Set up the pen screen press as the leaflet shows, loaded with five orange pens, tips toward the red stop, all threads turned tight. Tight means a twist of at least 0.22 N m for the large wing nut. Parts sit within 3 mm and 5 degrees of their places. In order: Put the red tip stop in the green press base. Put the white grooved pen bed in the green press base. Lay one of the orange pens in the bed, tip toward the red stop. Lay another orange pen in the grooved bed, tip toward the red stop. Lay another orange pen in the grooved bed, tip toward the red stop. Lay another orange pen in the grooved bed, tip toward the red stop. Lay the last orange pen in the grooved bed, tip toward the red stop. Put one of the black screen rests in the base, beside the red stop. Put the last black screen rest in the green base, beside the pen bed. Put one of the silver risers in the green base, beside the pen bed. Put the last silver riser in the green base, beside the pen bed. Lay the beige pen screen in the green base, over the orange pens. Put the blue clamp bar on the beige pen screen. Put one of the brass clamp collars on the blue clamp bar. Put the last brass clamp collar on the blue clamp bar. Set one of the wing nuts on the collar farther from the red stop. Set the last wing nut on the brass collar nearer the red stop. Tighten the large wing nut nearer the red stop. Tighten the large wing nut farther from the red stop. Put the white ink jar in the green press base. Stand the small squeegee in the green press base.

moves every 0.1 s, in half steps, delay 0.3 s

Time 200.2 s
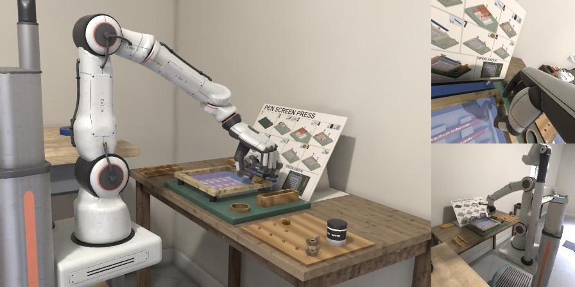C511 R535597601502600500598498478012t525542655i525590656m509562605r486557594l469555585e425489547

Rt500503500i500497500
Rt500506500i500495500
Rt500505500
Ri501495500
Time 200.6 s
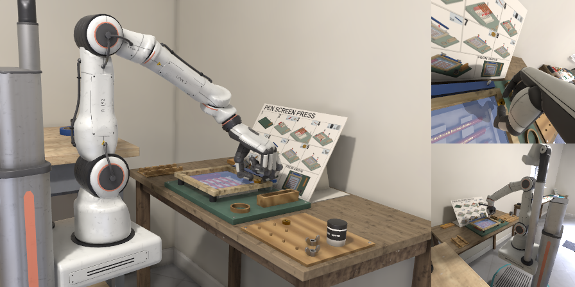C511 R535598601502600500598498478012t525542655i525590656m509562605r486557594l469555585e425489548

Rt500502500i501495500
Rt500502500i501495500
Rt500503500i501495500
Rt500500499i500498499r500500499l501500499
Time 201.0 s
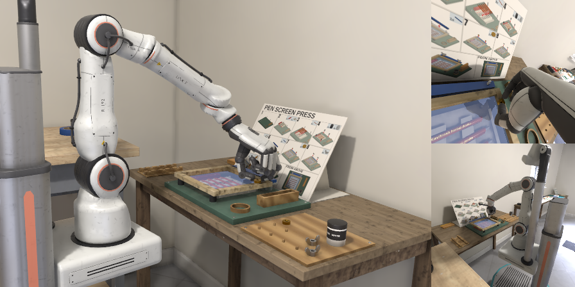C511 R535598601502600500598498478004t525548655i525585657m509562605r486557594l469555585e425489548

Rt500503497i500497497m500500496r500500496l501500496
hold
Rt500506498i500495498m500500495r500500496l501501496
Rt500505499i501495499m500500495r500500496l501501496
Rr500500496
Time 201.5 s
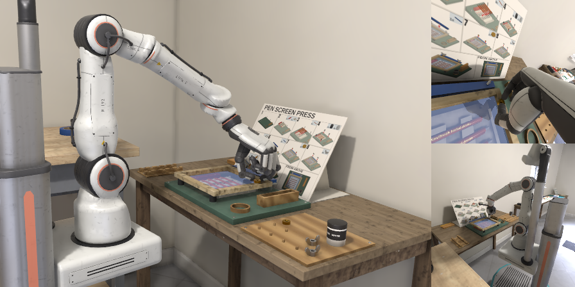C511 R535597601502600500598498478003t525548655i526582657m509562605r486557593l470556584e425489548

Rm500500496r499501496l500501497
Rm500500496r499501496l500501497
hold
R500494498m500501496r500502498l500501498
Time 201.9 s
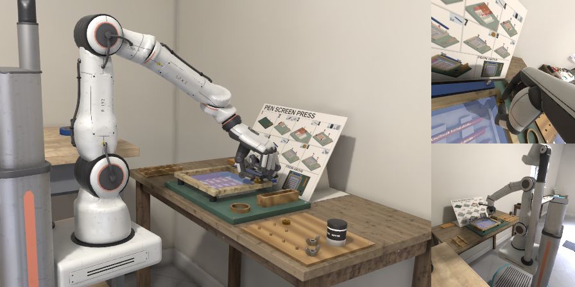C511 R535598601502600500598498478003t524548655i526583657m509562598r487557588l470557579e425489548

R500486498
R502478502
R507470508500504500500r499502498l500500499
R520460525500514500500
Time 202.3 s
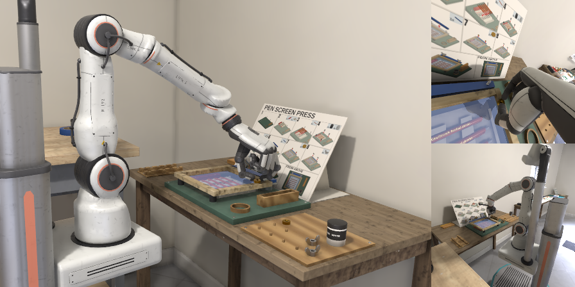C511 R535597601502600500598498479003t524548655i526582657m509562593r486558583l470558575e425489547

R535456543500524500500
R542468555500528500500
R542486553500528500500
R529506536498520500500
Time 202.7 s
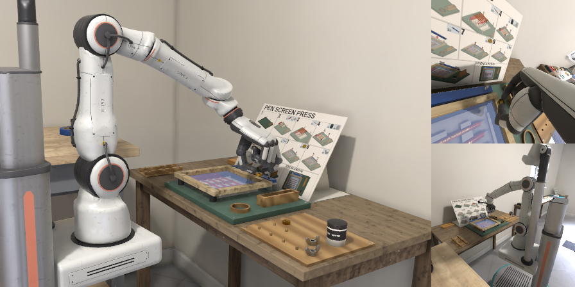C511 R537591603502600500596498474004t524548655i526582657m509563592r486560581l469558574e426489548

R516516521500510500500
R506512506502504500500
hold
hold
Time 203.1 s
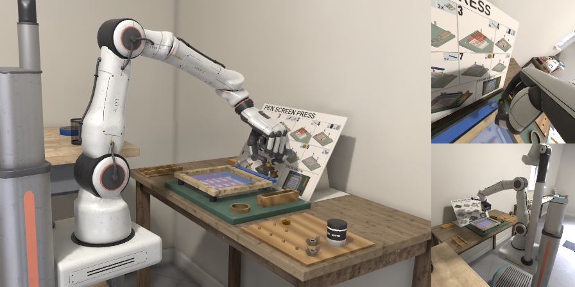C511 R545587614502600499590498456004t524548655i526582657m509563592r485560581l469558574e439491559

R498498498
hold
hold
R498506500
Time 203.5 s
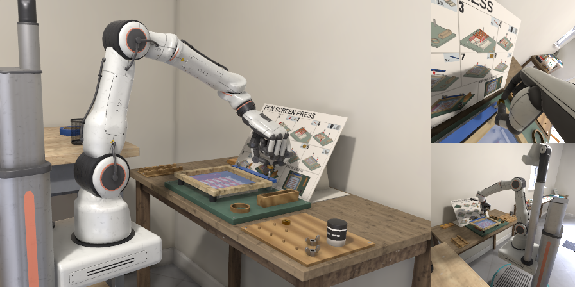C511 R546589615501600500589499454004t524548655i526582657m509563592r485560581l469558574e440492561

R496514500
R496516498
R498514498
R500522498
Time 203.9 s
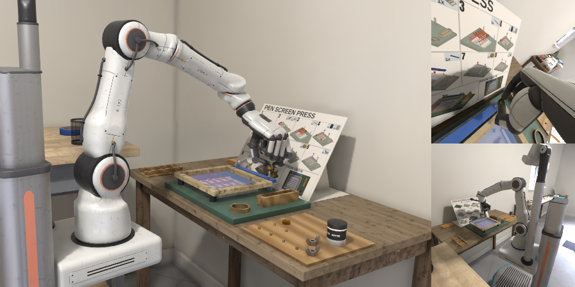C511 R546589615502600500589498454004t524548655i526582657m509563592r485560581l469558574e440492561

R500528498
R500522498
R498510498
R498502500
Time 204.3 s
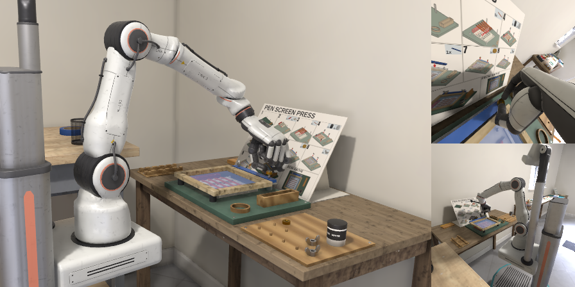C511 R546595615501600500589499454004t524548655i526582657m509563592r485560581l469558574e441492562

hold
R500498498
hold
hold
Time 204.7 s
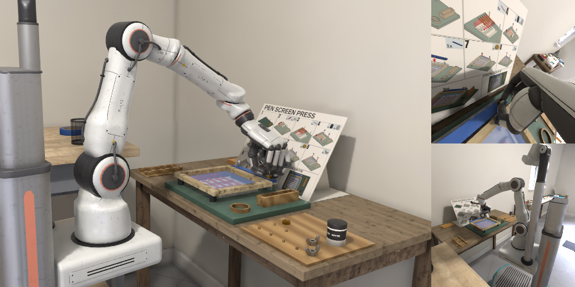C511 R546597615502600500589498454004t524548655i526582657m509563592r485560581l469558574e442492562

hold
Rt500503499i500498499
Rt499500500i500499500
Rt500499500i500501500
Rt500498500i500502500
Rt501497500i500503500
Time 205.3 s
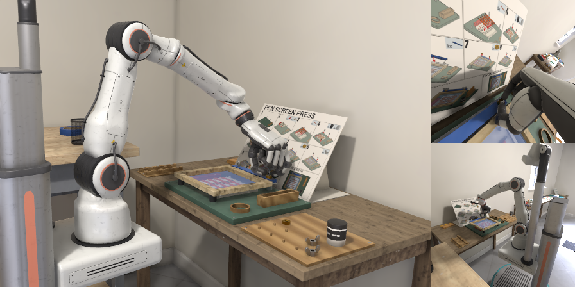C511 R546597615502600500589498454004t524548655i526582657m509563592r485560581l469558574e442492562

Rt500496500i499506500m500499506r500499502l500499502
Rt500498499i499505499m500500508r501496505l501496504
Rt500500499i499503499m499499510r500498509l501498508
Rm499500508r500499507l501499506
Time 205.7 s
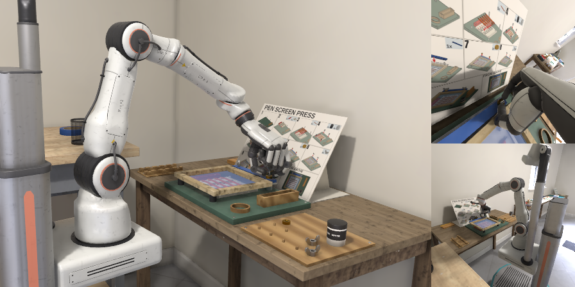C511 R546597615502600500589498454006t524546655i526584657m509563592r485560581l469558574e442492562

Rm500499505r500500506l501500505
R500492498m500500503r500500503
R500478496i500499500r500500503l501500502
R500470476500502500500l500500502
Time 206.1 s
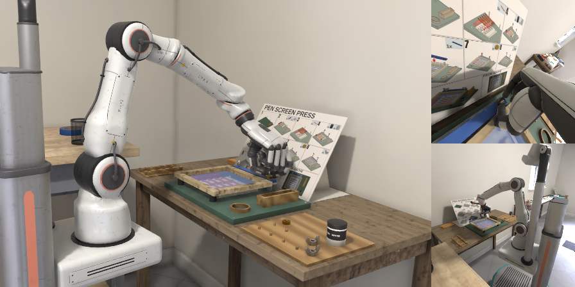C511 R546597615502600500589498454010t524544654i525589657m509562602r486557589l469556581e442492562

R502472442500506500500
R504482413500510500500t500498500i500501500
R505492399500512500500
R506504393498512500500
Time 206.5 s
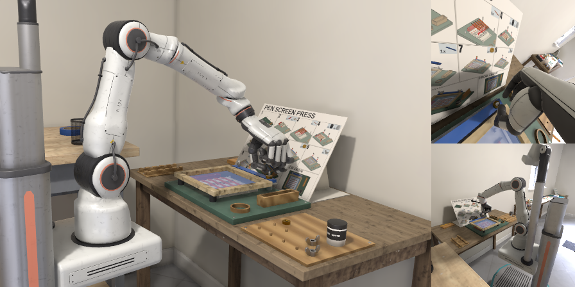C511 R546593611502600499588498453009t524545654i525589657m509561605r486557593l470555584e441492561

R506510389498512500500m500500501
R506516389498512500500
R506518391498512498500
R506522391498512498500
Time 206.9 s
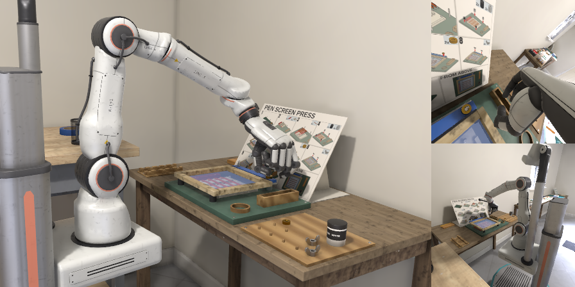C511 R547592589501600500584499446012t524543654i525590657m509562605r486557593l469555585e435490553

R506524391498512500500
R504528397498512500500
R505534399498512498500
R504536417498510498500
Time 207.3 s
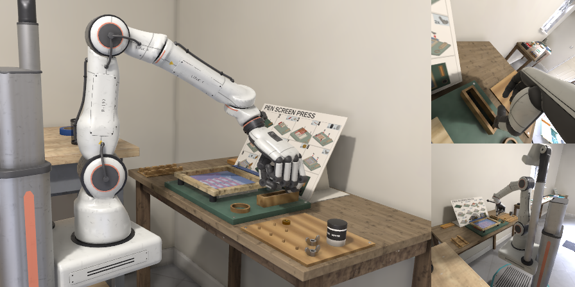C511 R548596566501600500579499439012t524543654i525590657m509561605r486557593l469555585e430489550

R502532448
R500522474496504500500
R499510492
R500500500498500498500
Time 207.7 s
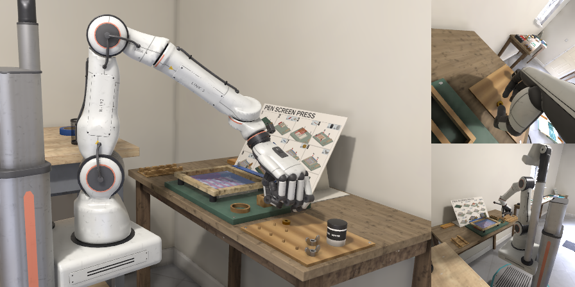C511 R549604547501600500575499434012t524543654i525590657m509561605r486557593l469555585e431489549

hold
hold
R500508502
R500518502
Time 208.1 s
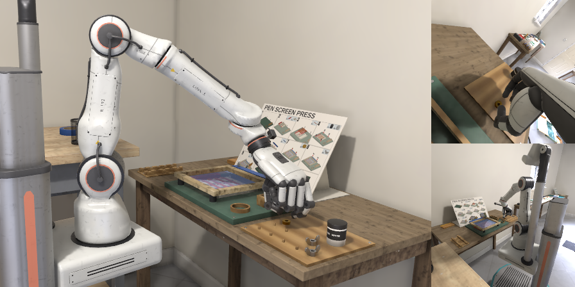C511 R549606544501600499574498433012t524543654i525590657m509561605r486557593l469555585e433490549

R500518500498502500500
R500512500
R500506500500500498500
R500504500
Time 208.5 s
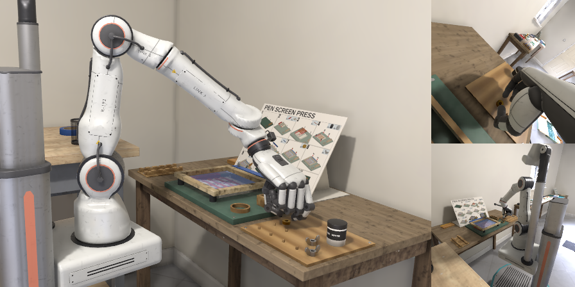C511 R549608545501600499574498433012t524543654i525590657m509561605r486557593l469555585e434490549

R498502498
hold
hold
Rt500503500i500497499
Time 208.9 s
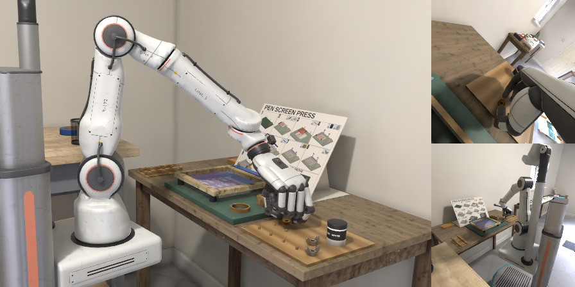C511 R550610545502600498574497432012t524543654i525590657m509561605r486557593l469555585e435490549

Rt500505500i501494499
Rt500505500i501495500
Ri501495500
Rt500502500i500495500
Rt500502500i500495500
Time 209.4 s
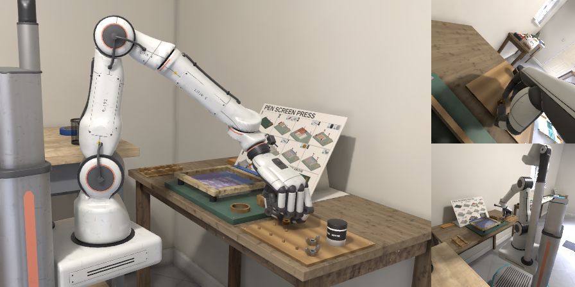C511 R550610545502600498574497432007t524546654i525587656m509561605r486557593l469555585e435490549

Rt500499500i499500500
Rt500501499i500498499m500500499r500500499l501500499
Rt501502498i501497497m500500496r500500496l501501496
Rt500504499i501495498m500499495
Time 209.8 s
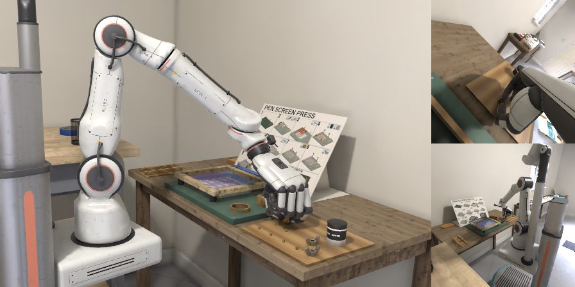C511 R550610545502600498574497432003t524548655i525583657m509561605r486557593l469555585e435490549

Rm500500495r500500496l501501496
Rm500500495r500500496l501501496
Rm500500495r500500496
Rm500500496r500501496l500501497
R500494500m500500496r500501496l500501497
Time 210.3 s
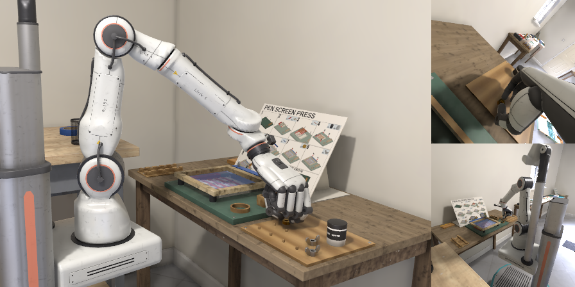C511 R550610545502600498574497432003t525547655i526582657m509561601r486557589l470556581e435490549

R500486500
R498474502m500501497r499501497l500501498
R495464510
R491452537
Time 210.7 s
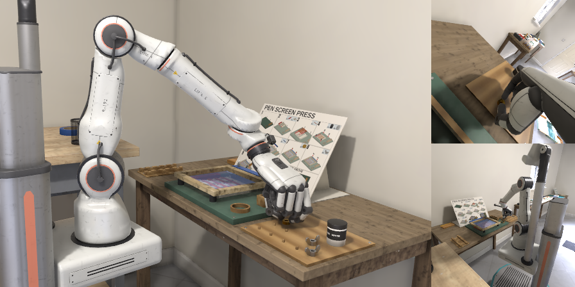C511 R550609545502600498574497432003t524547655i526582657m509561595r486558585l470557576e435490549

R483444565m500501499r500502499
R476448588
R473460598
R474470602
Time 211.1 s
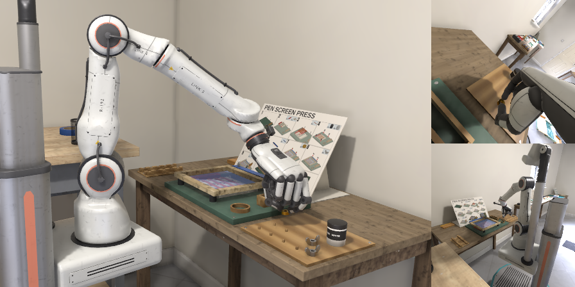C511 R549603547502600498574497432004t524547655i526582657m509562592r486559582l469558575e431489549

R474474606
R472478608
R472482608
R472484608
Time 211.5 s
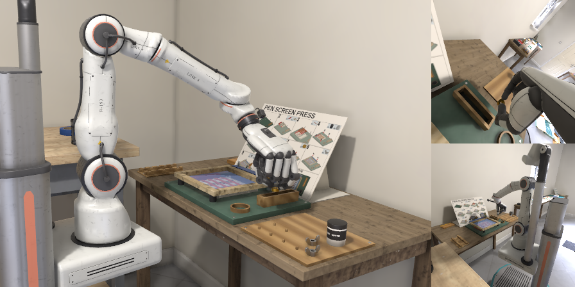C511 R543592568503600497573496432004t524547655i526582657m509563591r486560581l469559574e427489549

R472486610
R472488610
R472492608
R472494610
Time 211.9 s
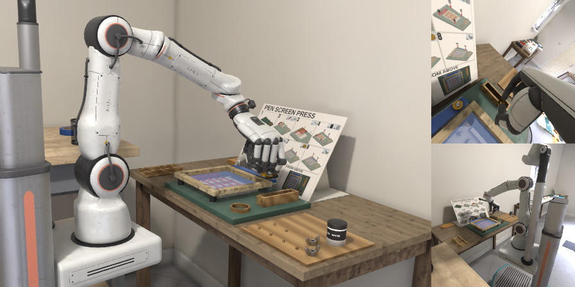C511 R537588592503600497573496432004t524547655i526582657m509563591r486560581l469559574e432490552

R472494610
R472496608
R472500608
R472506606
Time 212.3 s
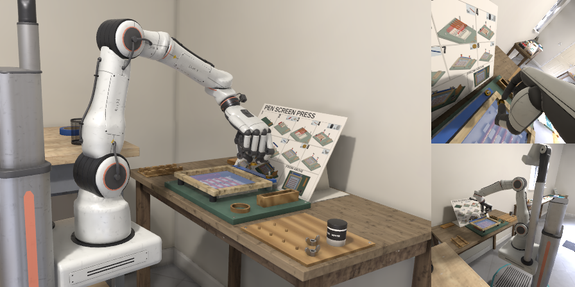C511 R532586612503600497573496432004t524547655i526582657m509563591r486560581l469559574e438491562

R475510598
R481512572
R489514545
R495510518t501505498i501497499
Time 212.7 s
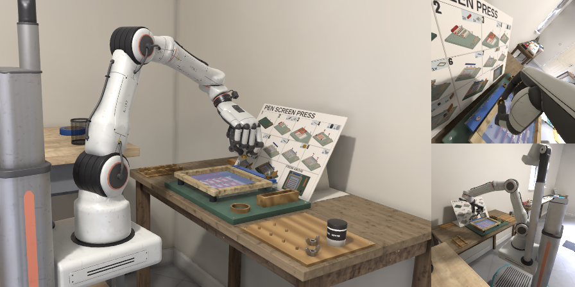C511 R525586639502600497573496432004t524547655i526582657m509563591r486560581l469559574e443496575

hold
hold
R500498498502500502500
hold
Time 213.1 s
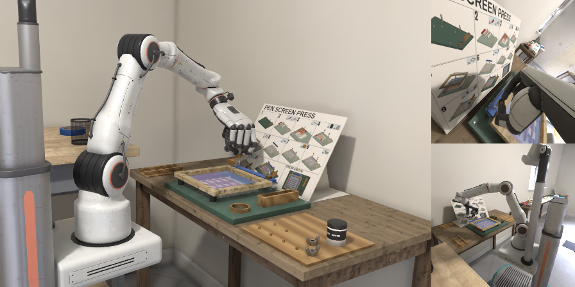C511 R523589650502600497574497432004t524547655i526582657m509563591r486560581l469559574e445499583

hold
hold
hold
R500496496
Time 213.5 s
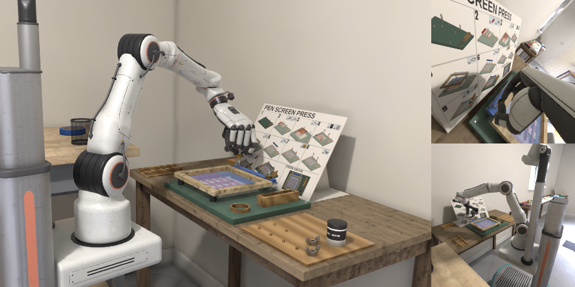C511 R523589651501600498574498432004t525548655i526583657m509563591r486560581l469559574e445499583

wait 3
R500508496
R500516496
R500516496
R500514498
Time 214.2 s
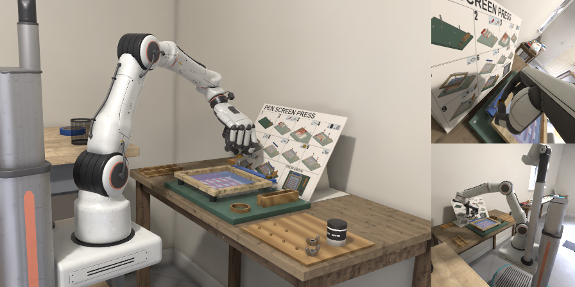C511 R523588650501600498574498432004t525548655i526583657m509563591r486560581l469559574e445499583

R500522498
R500528498
R500522496
R500514498
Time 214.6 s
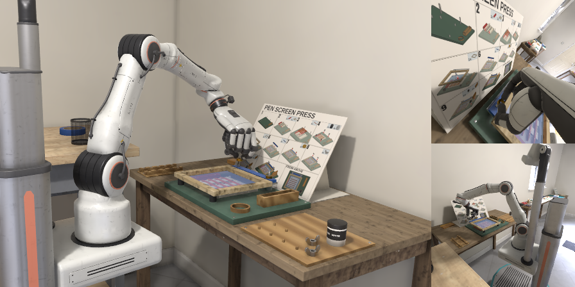C511 R523592650501600498574498432004t525548655i526583657m509563591r486560581l469559574e446499583

R500504498
hold
hold
Rt501503498
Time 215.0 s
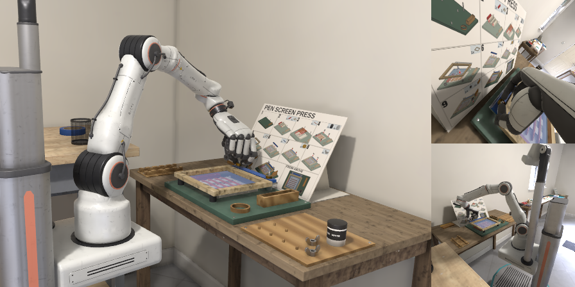C511 R523597650501600498574498432004t524547655i526582657m509563591r486560581l469559574e446500585

Rt500501499i500499499
Rt500499500i500501500
Rt500499500i500502500
Rt500498500i500503500
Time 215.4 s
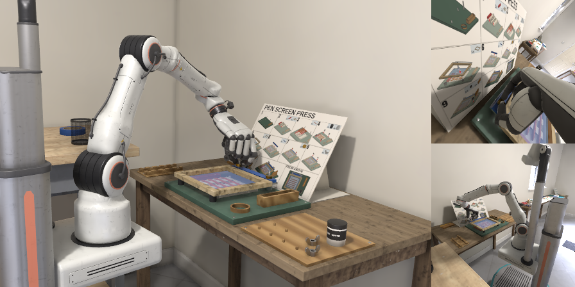C511 R523597650501600498574498432004t524548655i526582657m509563591r486560581l469559574e446500585

Rt500496500i499506500m500499505r500498504l501498503
Rt500498500m500499508r500497505l501498505
Rm500499510r500499504l500499505
Rm500500508r500500503l500500504
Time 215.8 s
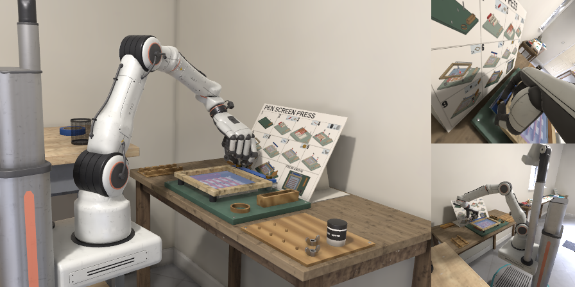C511 R523597650501600498574498432006t524546655i526584657m509563591r486560581l469559574e446500585

Ri500500499m500500506r500500503l500500504
R500496496
R498488494r500500503
R495480488r500500503l501500502
